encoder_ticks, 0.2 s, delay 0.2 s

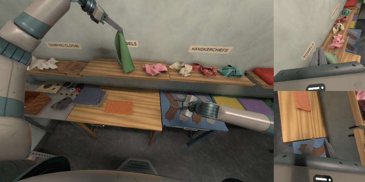R joints 59 65 -88 132 24 -48 9, 560 -225 1037, 62 36 -69, 78 -31 54, 41. L joints 97 43 -66 85 96 -67 -16, 778 177 1452, 53 -57 -63, -81 -55 -18, 2. Torso joints 886. Base. Camera 135 7 1609, 67 7 -74, 10 -100 0
2717,2788,1048,3549,2322,1506,2149,41,3150,2532,1292,3014,3136,1284,1862,2,886,0,0,2048

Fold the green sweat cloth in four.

2705,2823,1046,3547,2363,1613,2141,41,3229,2530,1295,3093,3109,1212,1893,0,886,0,0,2048
